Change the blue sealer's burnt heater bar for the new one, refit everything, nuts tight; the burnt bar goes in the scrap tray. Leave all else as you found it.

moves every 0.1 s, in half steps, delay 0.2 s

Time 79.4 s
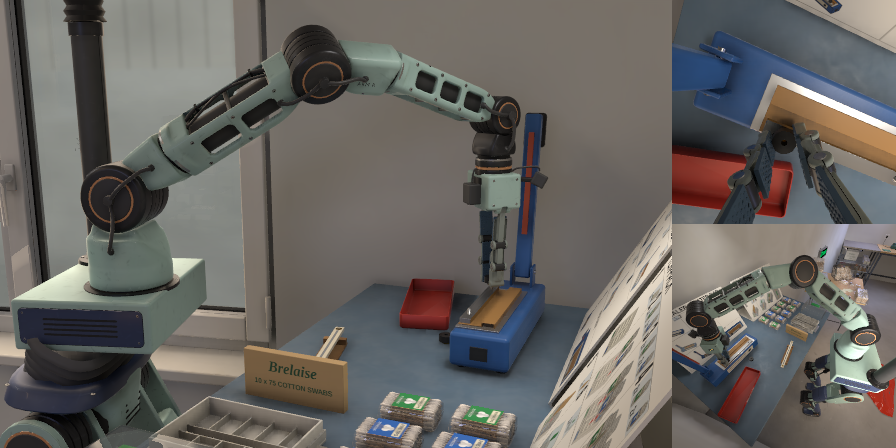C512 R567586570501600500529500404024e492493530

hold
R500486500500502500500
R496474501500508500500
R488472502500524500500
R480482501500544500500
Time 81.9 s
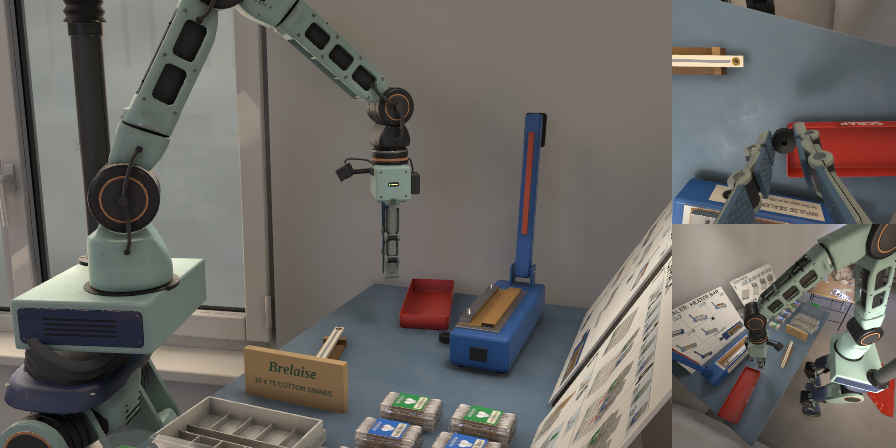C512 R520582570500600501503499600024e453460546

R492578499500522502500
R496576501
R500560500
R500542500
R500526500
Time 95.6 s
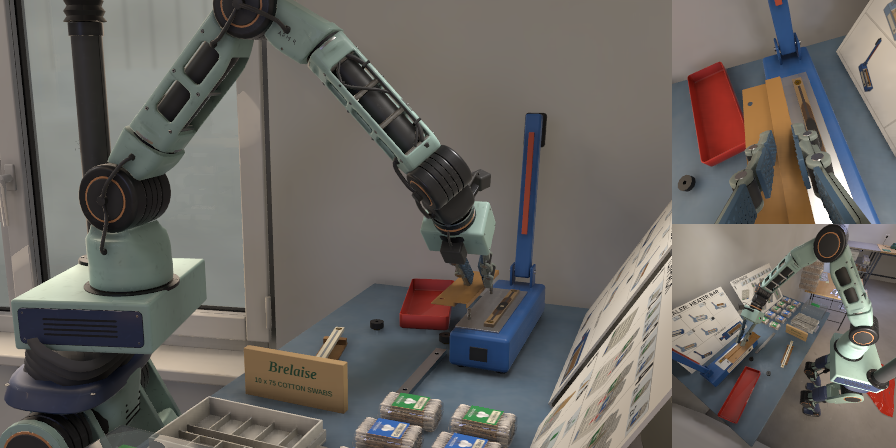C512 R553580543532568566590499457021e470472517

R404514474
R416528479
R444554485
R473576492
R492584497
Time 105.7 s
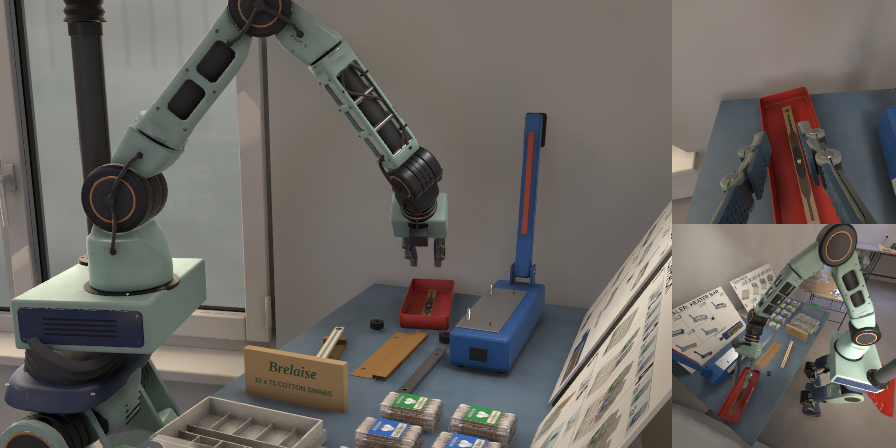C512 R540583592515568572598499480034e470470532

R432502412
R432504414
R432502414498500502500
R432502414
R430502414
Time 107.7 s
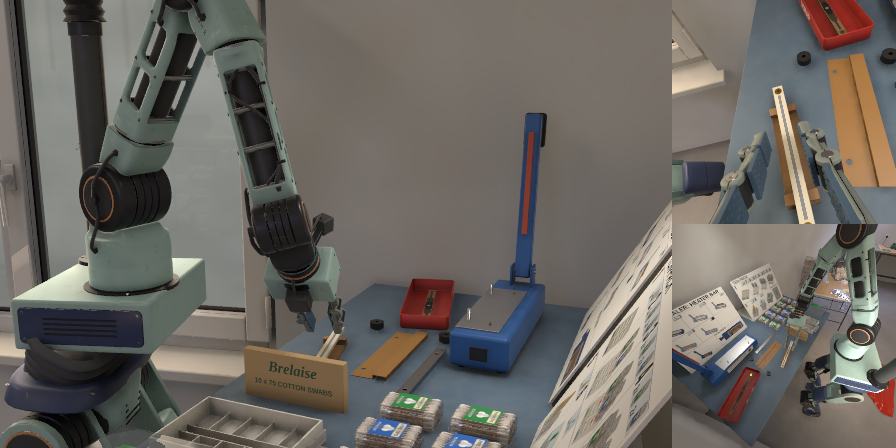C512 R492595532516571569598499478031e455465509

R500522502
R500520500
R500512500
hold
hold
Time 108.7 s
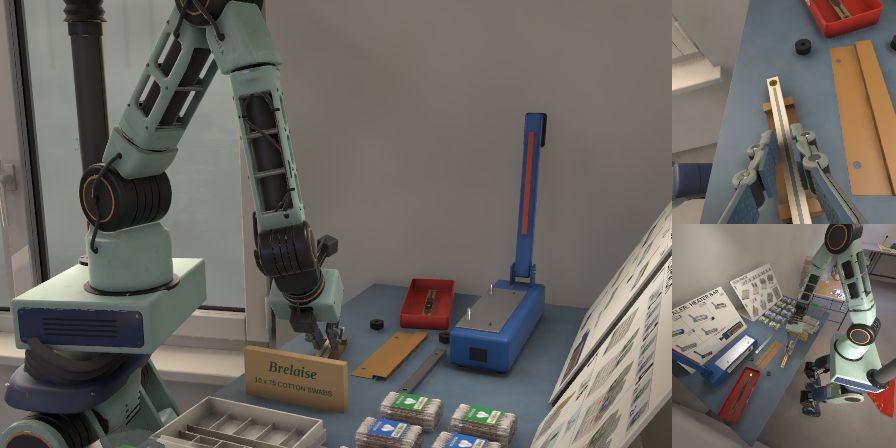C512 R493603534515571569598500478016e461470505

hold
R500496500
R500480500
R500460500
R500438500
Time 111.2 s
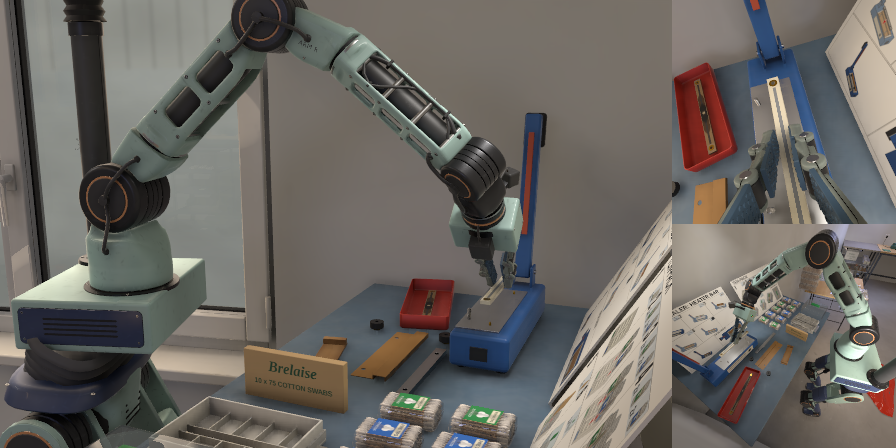C512 R566580543528571564591501458015e477478518

R500500498
hold
hold
R505512507
R508522515
R509528519
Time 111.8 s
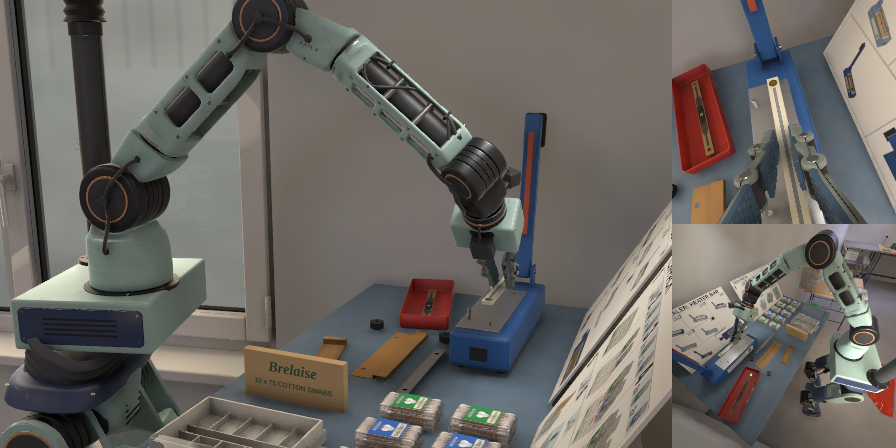C512 R566580543529571564591501458015e477478518

R506526515
R505520509
R503514506
R500512502
R498512500
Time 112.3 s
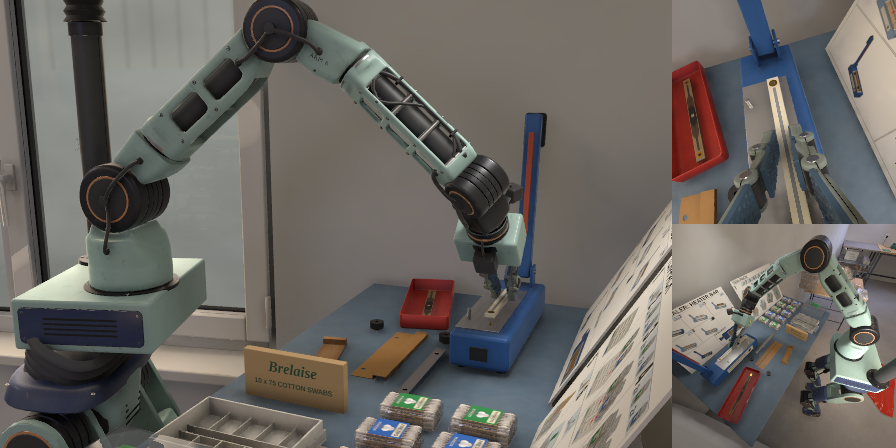C512 R568587547529571564591501458015e480481519

R500514500
R500512500
R500508500
hold
hold
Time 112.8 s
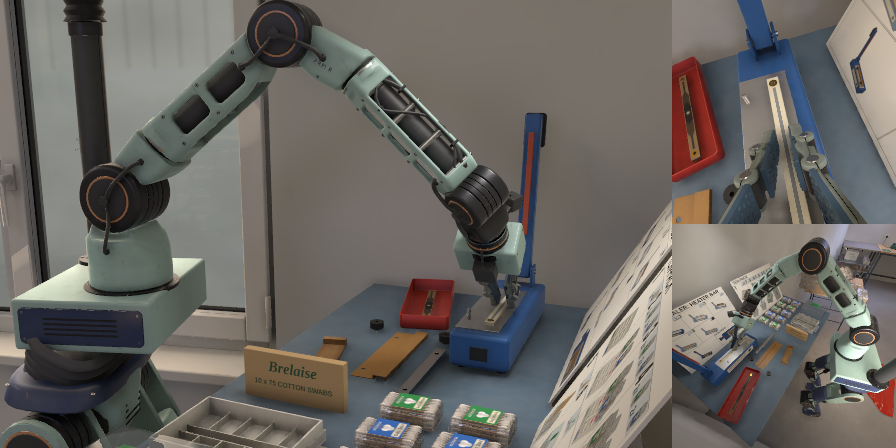C512 R568590547529571564591501458015e482483518

R500500500498500500500
R500498500498500500510
R500500500500500500509
R500500500500500500500
hold
R500496500
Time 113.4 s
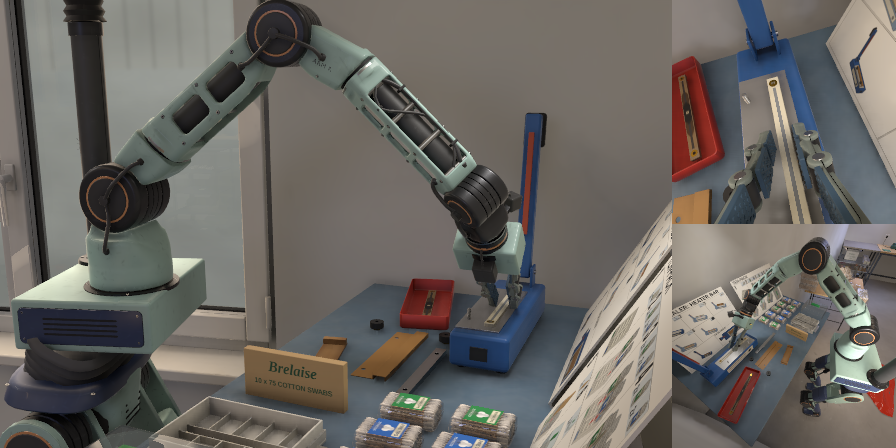C512 R568590547529571564591501458024e482483518

R500480500
R496462499500500500516
R477456493
R456460488
R433474479
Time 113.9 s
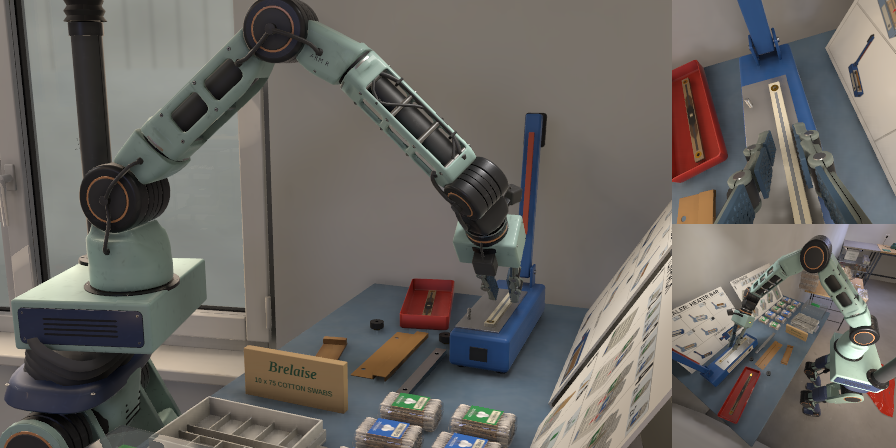C512 R567586547529572563590501457025e480481519

R416490473502500500500
R409500472
R407502472
R408502474500498500500
R409504472
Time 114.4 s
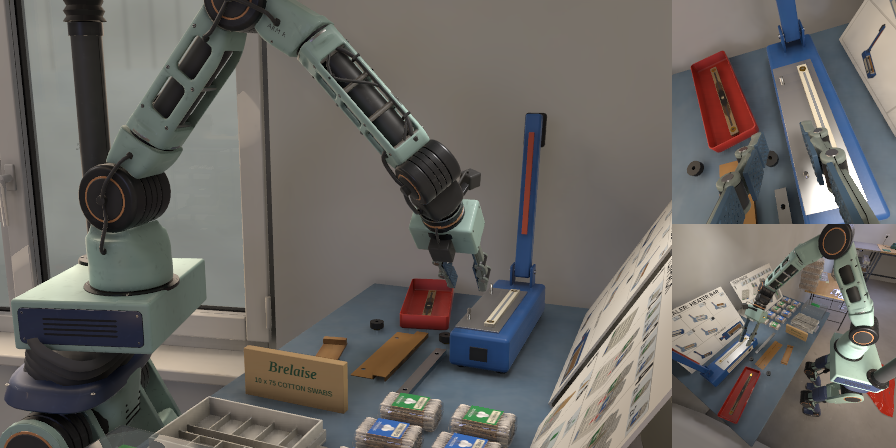C512 R549580541531571564590500457040e467470517

R416518475
R429536479502498502500
R456556486
R481568490
R494560497
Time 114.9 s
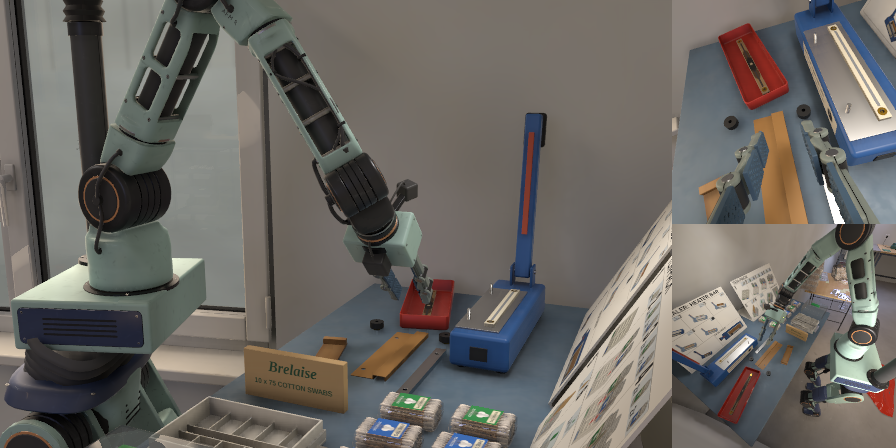C512 R525584534531570564590500457040e457464514

R500542500
R500522500
hold
hold
hold
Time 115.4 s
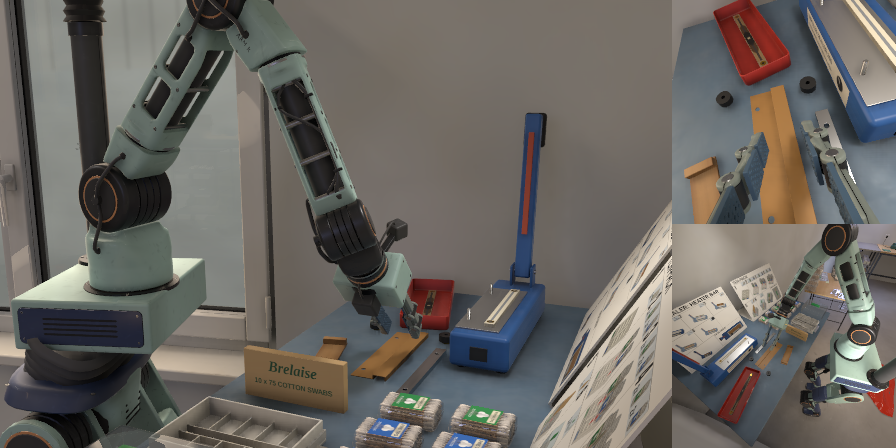C512 R523597533530570565591500458040e464471509

R503516508500500498490
R506530513
R506532513
R503526510
R500522502e516514500
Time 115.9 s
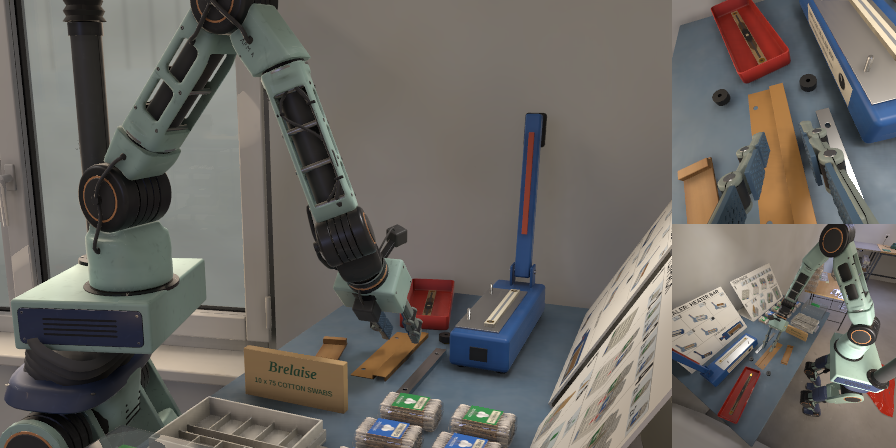C512 R523600534531570565591500458033e466473508

R502518500
R500512500
hold
hold
hold
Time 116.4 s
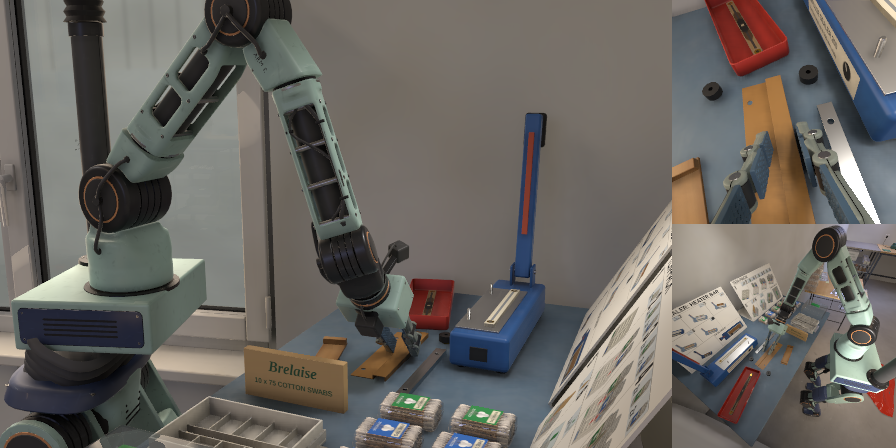C512 R524606536530570565591500458030e470476507

R502500500500500500480
hold
hold
hold
hold
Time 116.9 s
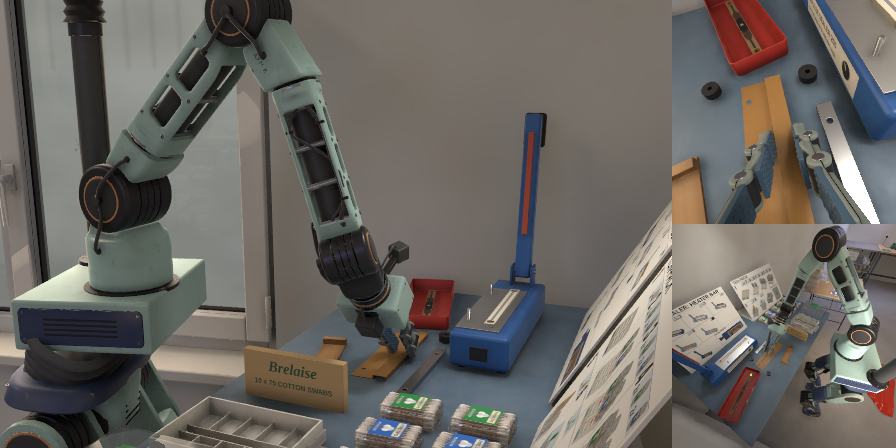C512 R524606535531570565591500458022e470476507

hold
R498496500
R498478500
R500456500
R500434500
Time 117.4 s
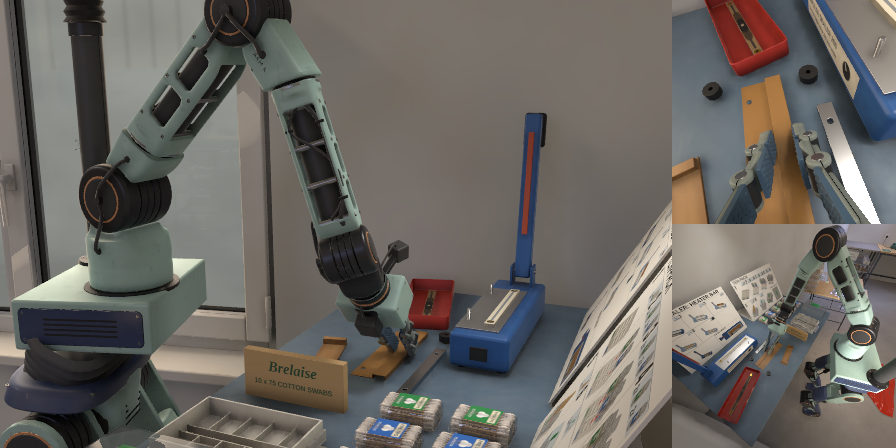C512 R524605536531570565591500458021e470476507

R502420502
R510418503
R527424504
R559448506500500502500
R586472511
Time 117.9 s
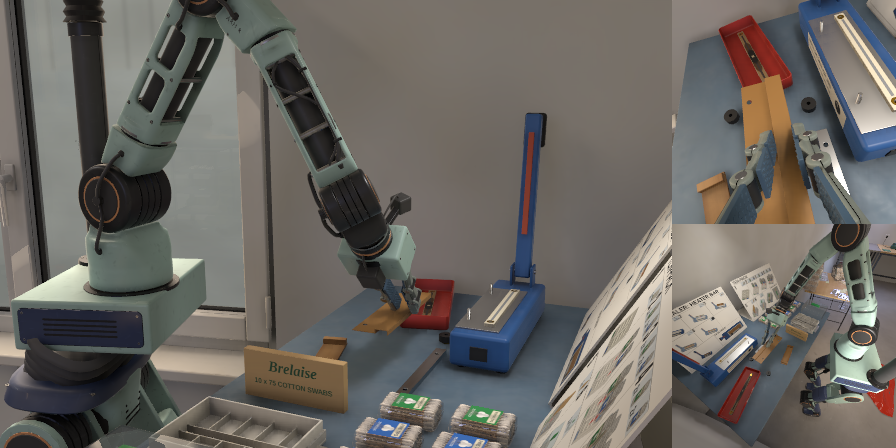C512 R526586536531570564590499457021e459466514

R602490511
R602496511
R600498511
R594500510500502498500
R572500509
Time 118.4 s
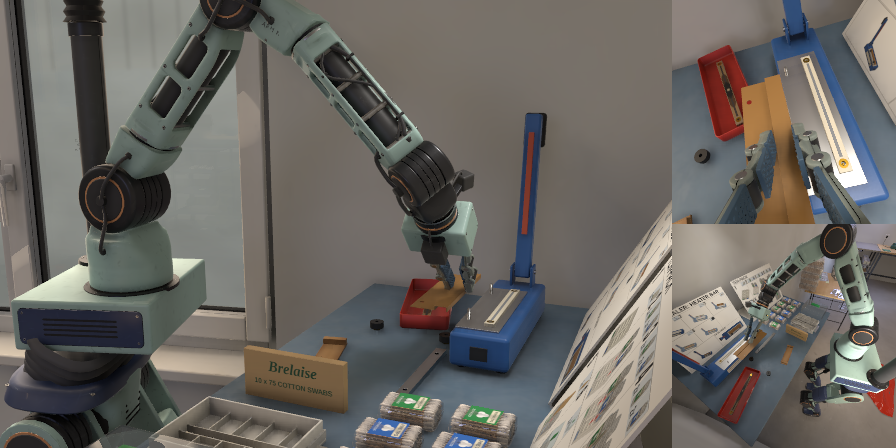C512 R550580538529571565591501458021e467470517

R547500506
R524500501
R508500499
R500500500500500500500
hold
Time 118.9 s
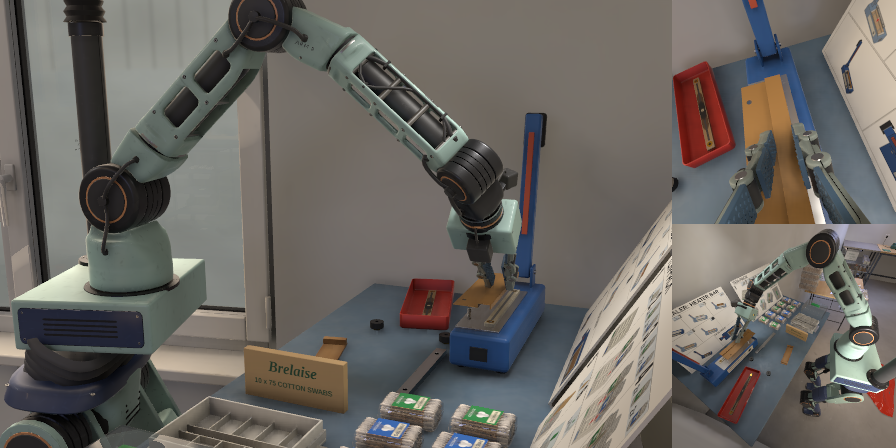C512 R565580540530571564591500458021e476478517

hold
R508506513
R514510526
R514512532
R512512529
R508512517
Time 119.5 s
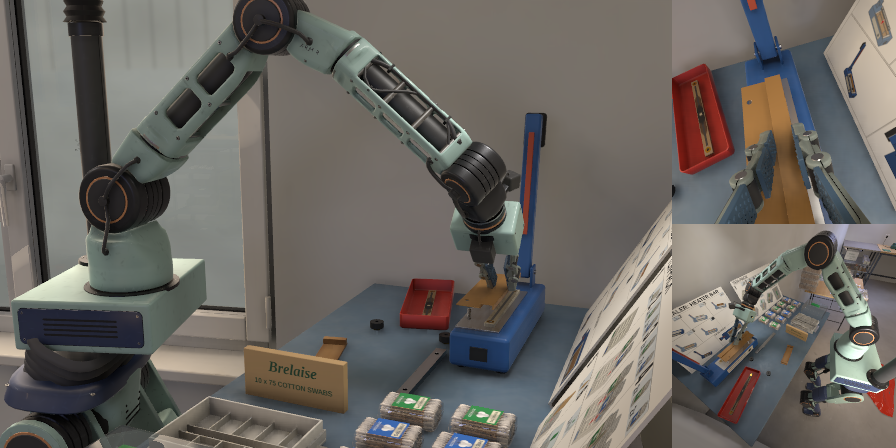C512 R566581544529571564591501458021e477479518

R503514508
R500514500
R500514498
R500516500
R500518500
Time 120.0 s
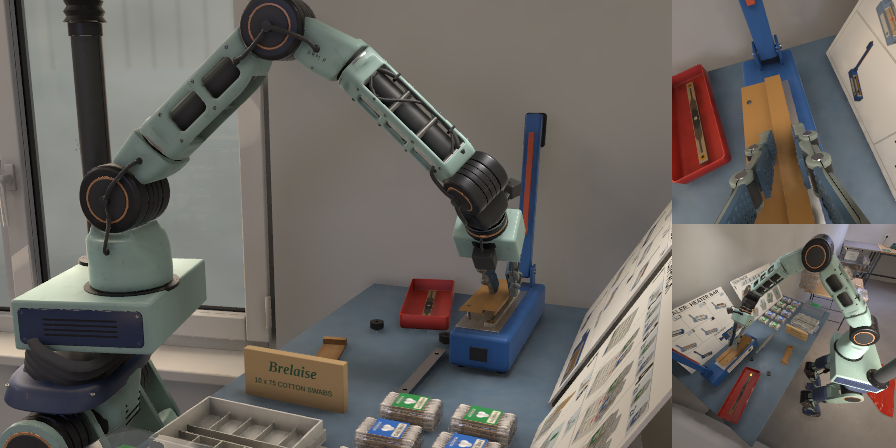C512 R568585547530571564591501458021e480480519

R500520500
R500518500
R500510500
hold
hold
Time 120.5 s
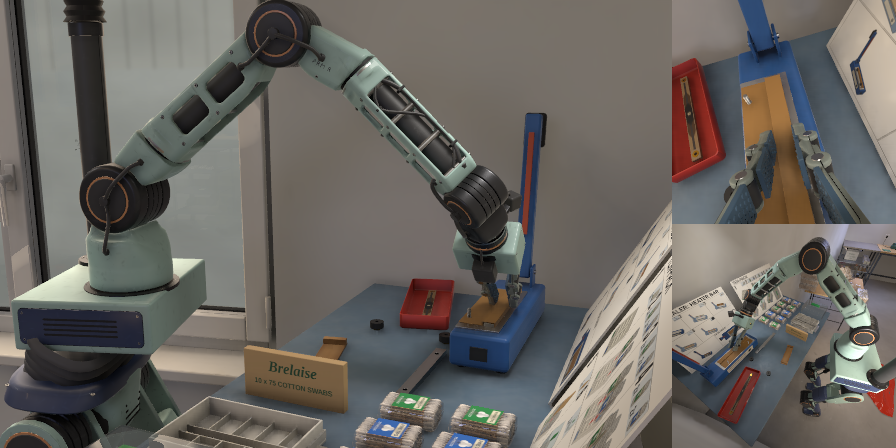C512 R568590547529571564591501458021e481483518

R500500500
R500498500498500500510
R500498500498500500509
hold
hold
R500496500
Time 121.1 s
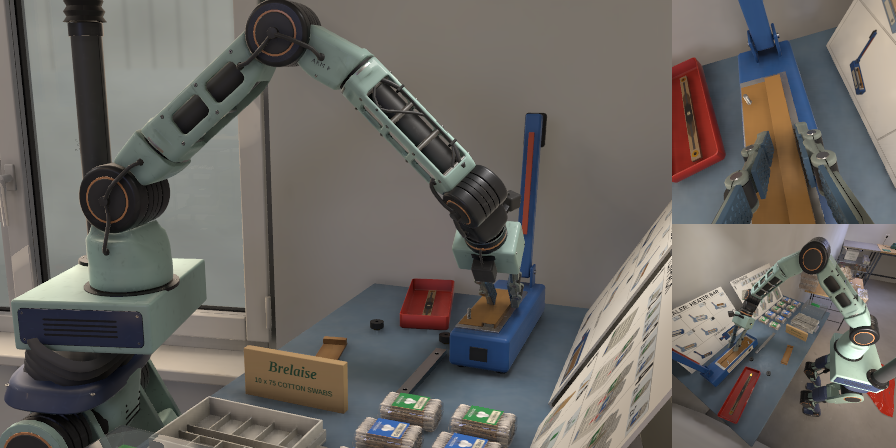C512 R568590547530571564591500458030e481483518

R500480500
R496462497500500500506
R478458483
R457464465
R441478449502500500500
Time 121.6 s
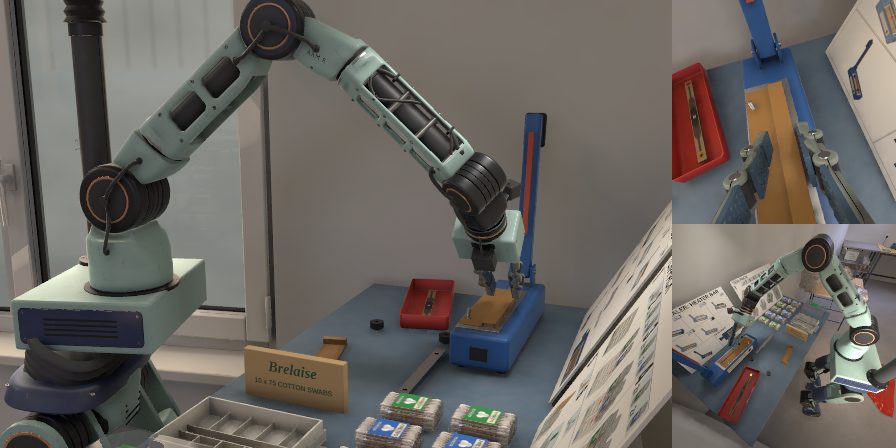C512 R567584546530571564591500458032e479480519

R429494439
R425502435
R423502436
R423500436
R425504437
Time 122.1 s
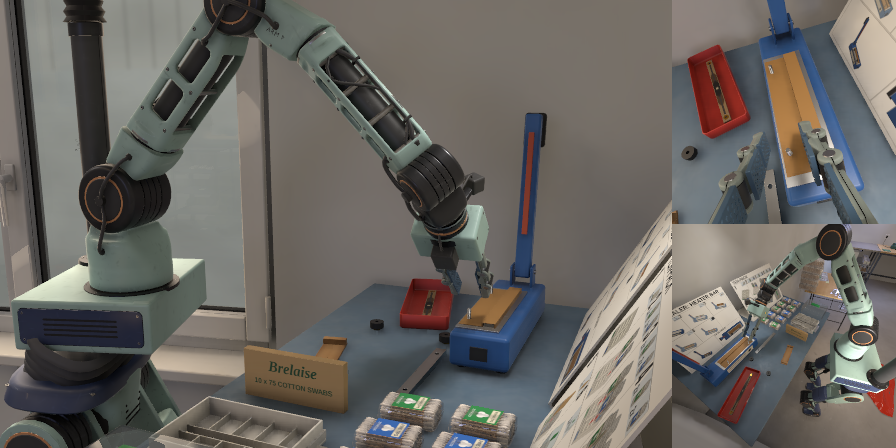C512 R549580531531570564590500457036e469472514

R430518443
R439534450502498500500
R461554467
R484568484
R495562495
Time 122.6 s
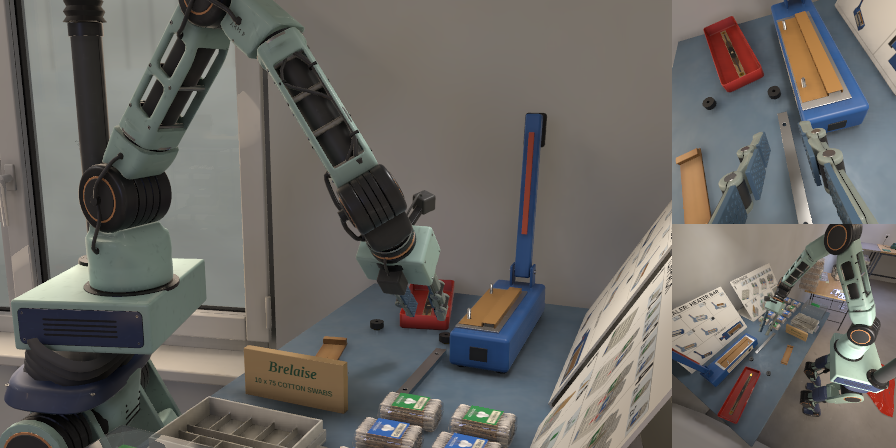C512 R530585515531569565590499457036e462470507

R498544498
R500524500
R502508500498502500500
hold
hold
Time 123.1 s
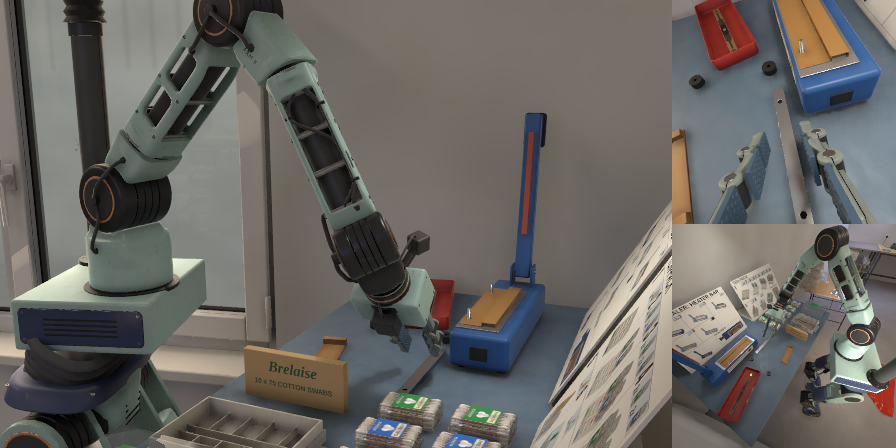C512 R529597514530569565591500458036e468477501

R503516508500500500490
R506532513
R504534512
R503526506
R500522500
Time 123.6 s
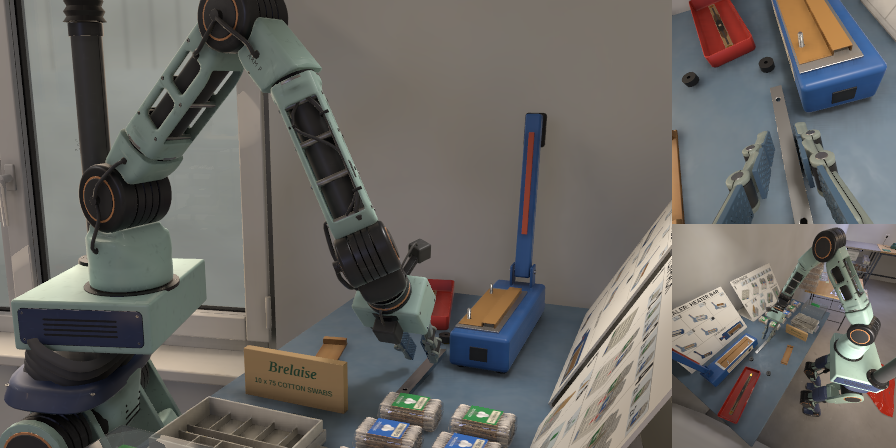C512 R530602516531570565590500457026e469478500

R500518500
R500510500
R500504500
hold
hold
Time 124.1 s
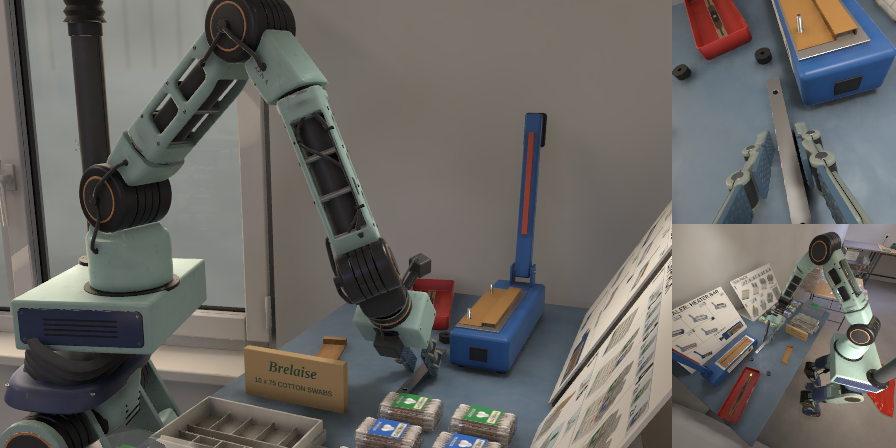C512 R530606517531570565590500457026e472482499

R500500500500500500482
hold
hold
hold
hold
hold
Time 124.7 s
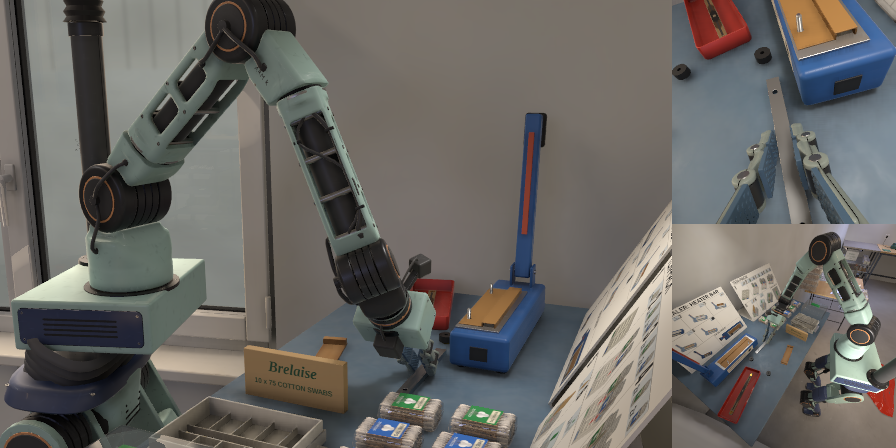C512 R530606517531570565590500457018e472482499

R500496500
R500478500
R500454500
R498432500
R500418502
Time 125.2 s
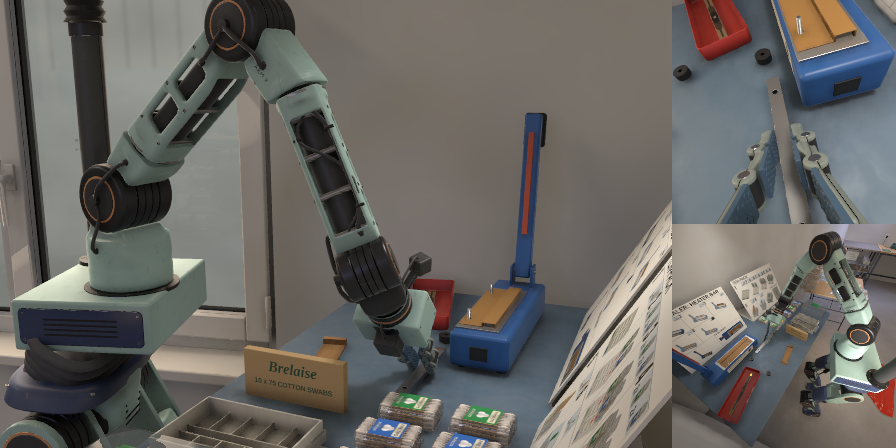C512 R530605517531570565590500457017e471481499

R507414509
R517424522
R538448543
R559470565
R571488575500500502500
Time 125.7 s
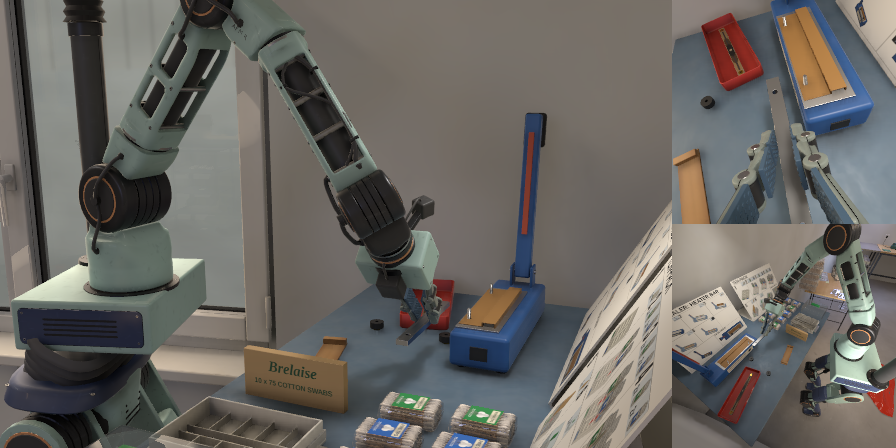C512 R532584519531570564590500457017e462469508

R569496576
R567498576
R562498568500500498500
R549498552
R533498538
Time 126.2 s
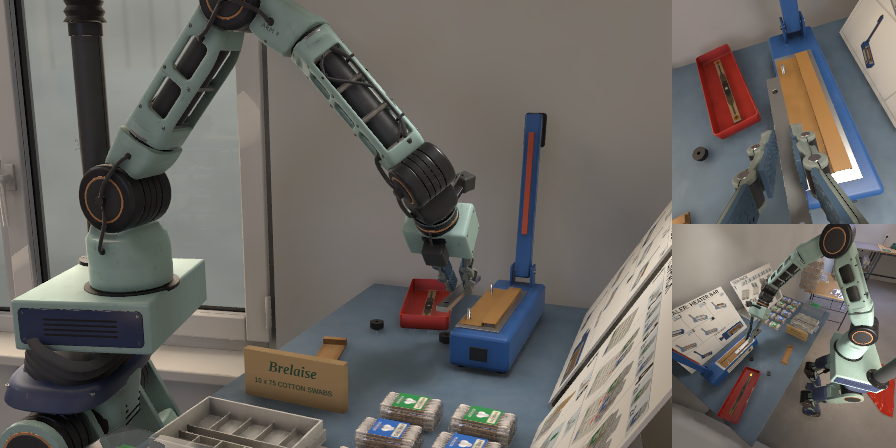C512 R549580539529571565591501458017e468471516

R517498518
hold
hold
hold
R505506509
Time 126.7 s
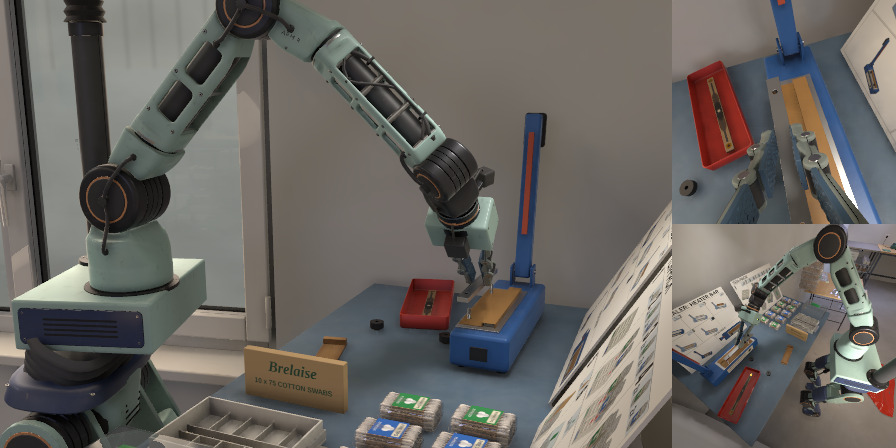C512 R557580547530571564591501458017e471473519

R509514519502500500500
R509516519
R506512511
R503510506
R500512502
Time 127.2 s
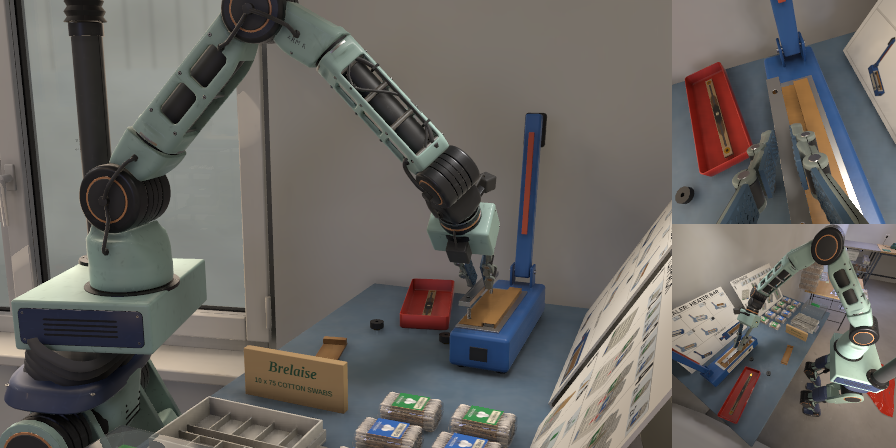C512 R559583550530570565591501458017e473475519

R500512500
R500512498
R500512498
R500514500
R500516500
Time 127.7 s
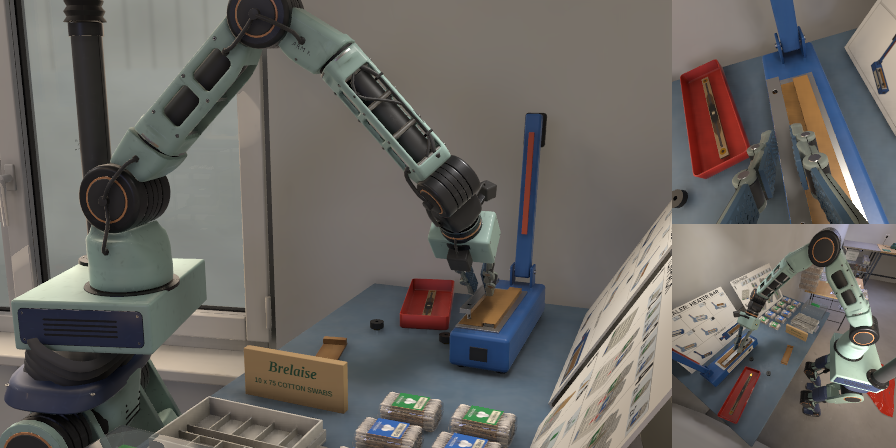C512 R559586551530570565591501458017e475476519

R500516500
hold
hold
hold
R498500500500500500510
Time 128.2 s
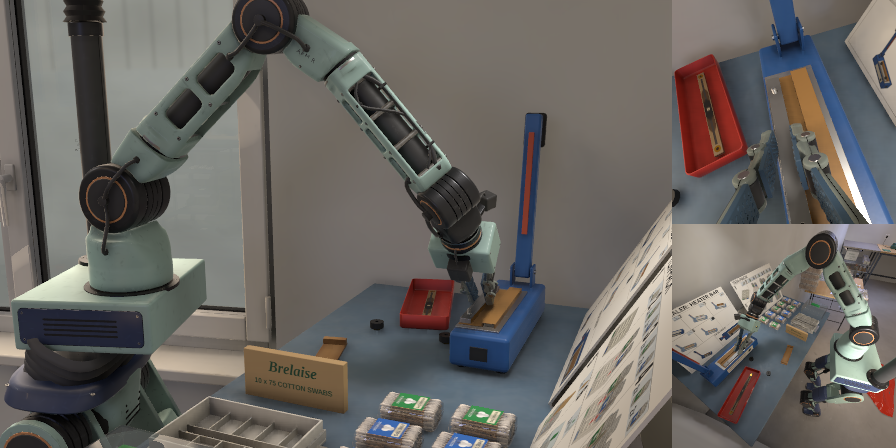C512 R559590551530570565591501458017e477478518

R498500500500500500507
hold
hold
R500496500
R500482500
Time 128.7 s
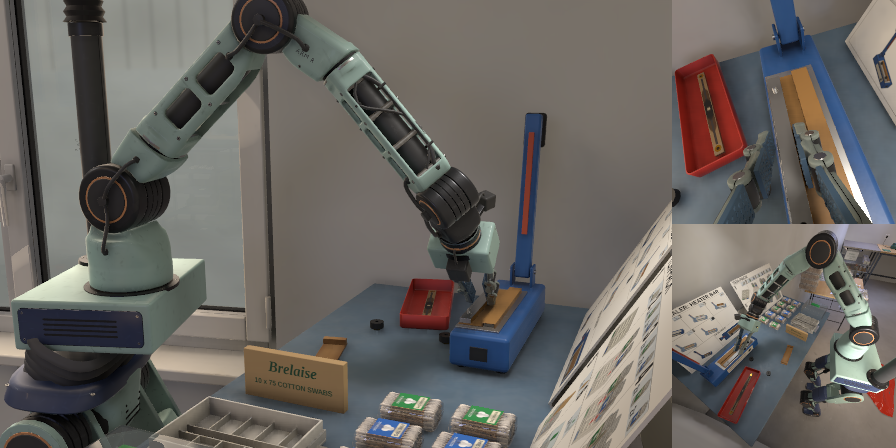C512 R559590551530570565591501458024e477478518

R500466500498500500518
R492458503494496499500
R485462508489488493500
R468478514476474487500
R449492523461458481500
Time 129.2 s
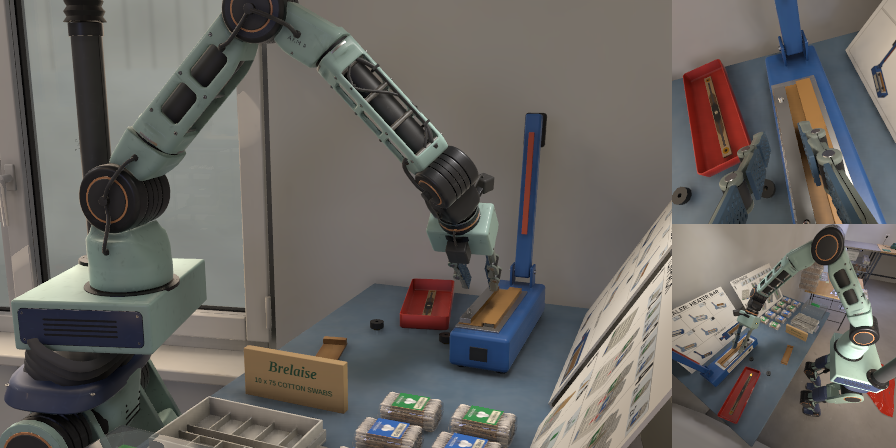C512 R558582551529572563592498460041e473474520

R432500533448444477500
R422502537443432477500
R416502537443424481500
R414502538444418487500
R416502537447416495500
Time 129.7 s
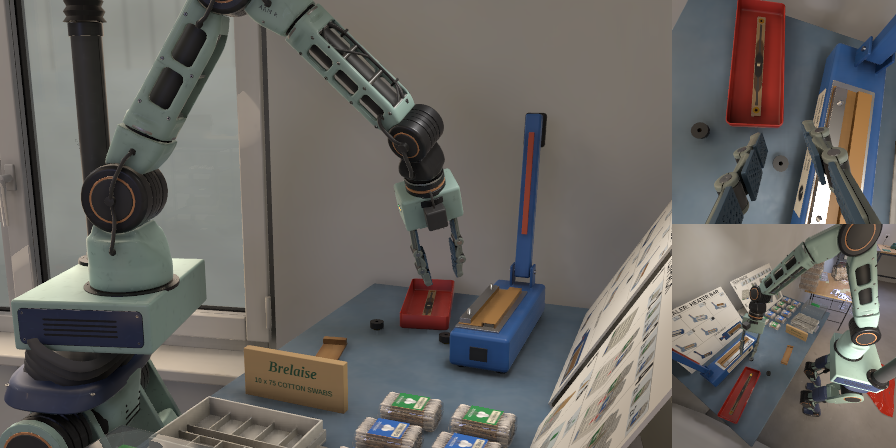C512 R541581559519589541595473514042e460464531

R420504535452418500500
R428518532458424506500
R439534526467436508500
R460556517479458509500
R481568509489480506500
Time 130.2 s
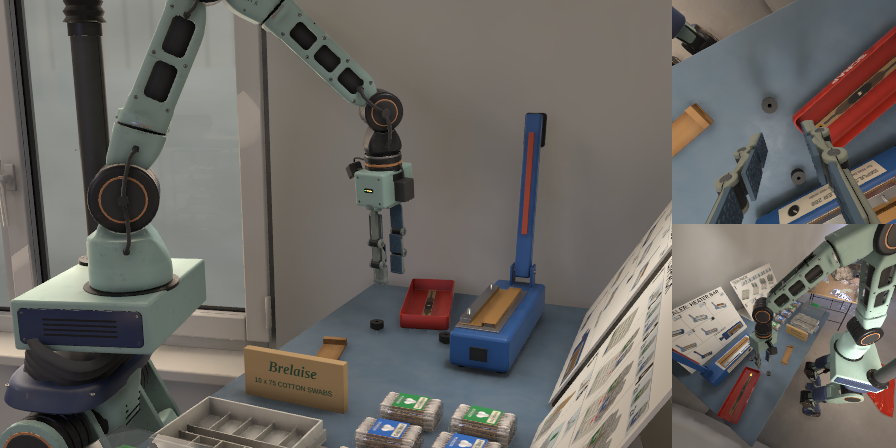C512 R519583568504600507555492583042e449459544

R494562503
R498542502
R498522500502500500500
hold
hold
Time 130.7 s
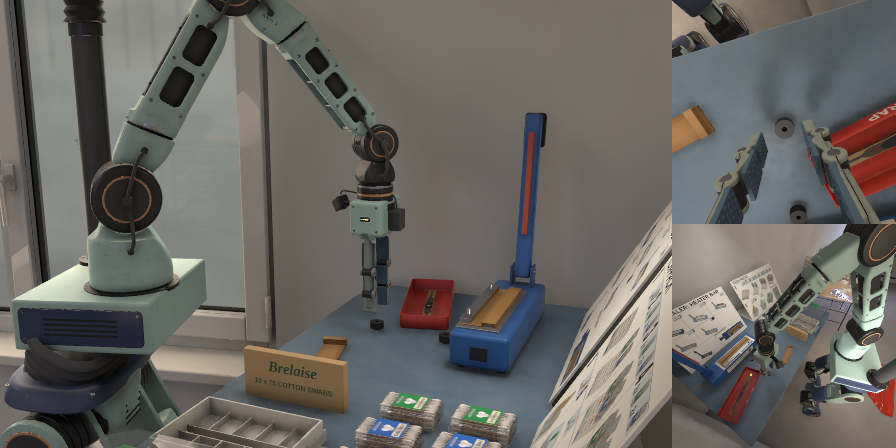C512 R515598570500600500543501590042e458463549

hold
R502514500500500500493
R502528500
R502532500
R502526500
R500522500
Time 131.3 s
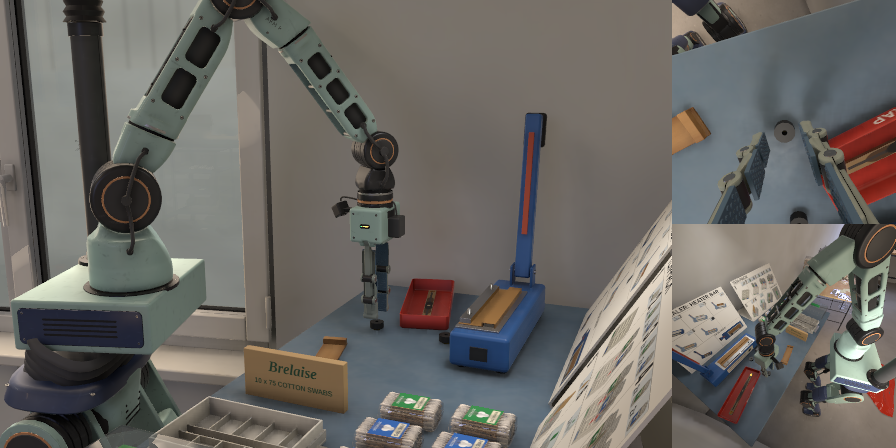C512 R515601570500600500542500591035e460465550

R500520500
R500512500
hold
hold
R500500500
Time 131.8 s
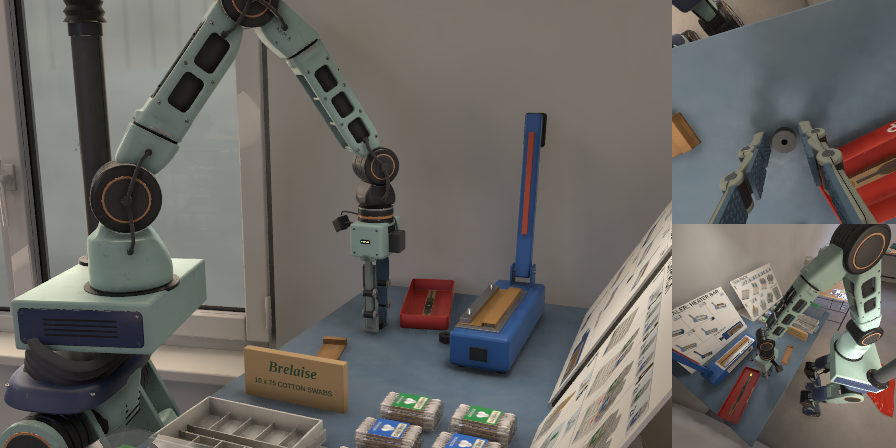C512 R515607570500600500543500591035e464467551

R500500500500500500478
hold
hold
hold
hold
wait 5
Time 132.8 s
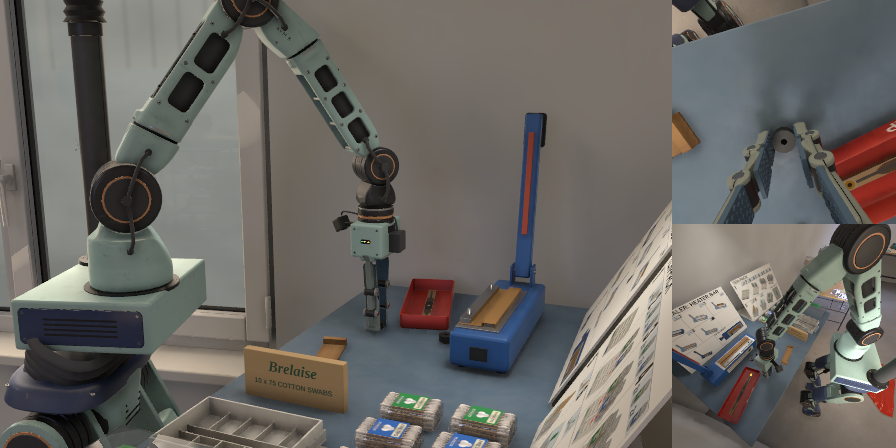C512 R515607570500600500543500591025e464467551

R500496500
R500478500
R500456500
R500432500
R502418500500496500500
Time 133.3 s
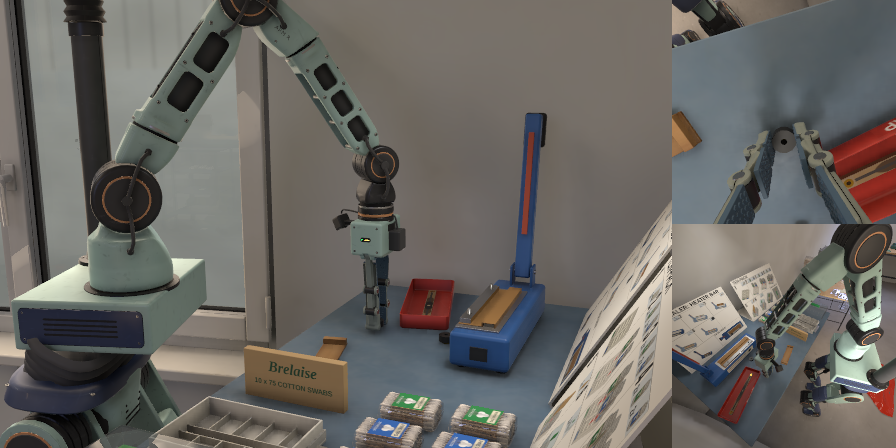C512 R516605570500600500543500591024e463466551

R508418499498478500500
R520430497498456500500
R534452499498428502500
R544474500498404502500
R550492499498394500500
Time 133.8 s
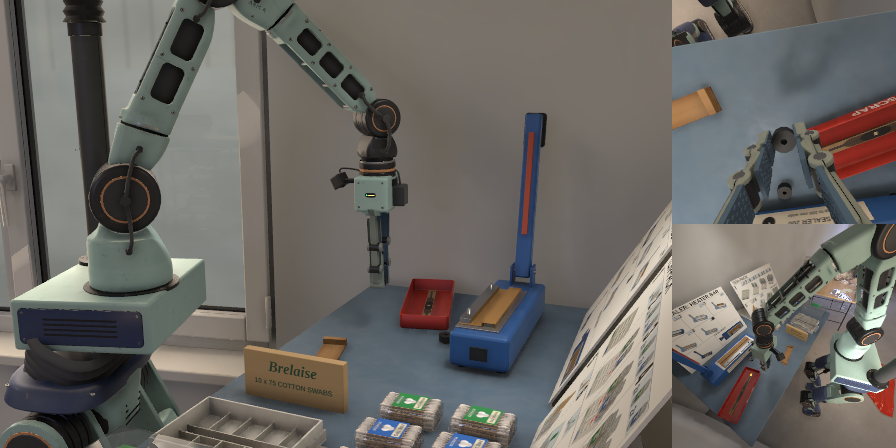C512 R518585570501600500527500596024e452460546

R550498499500392500500
R550500499500392500500
R550502499500394498500
R550502499500392498500
R550502497500392500500
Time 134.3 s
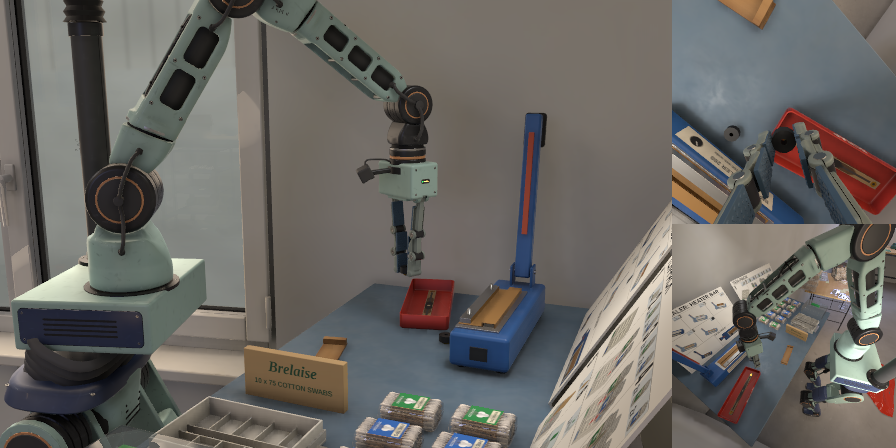C512 R531581570499600500435500576024e461464542

R550502499500394500500
R548502500500392498500
R548502500498390498500
R550502499498392498500
R550502499500392500500
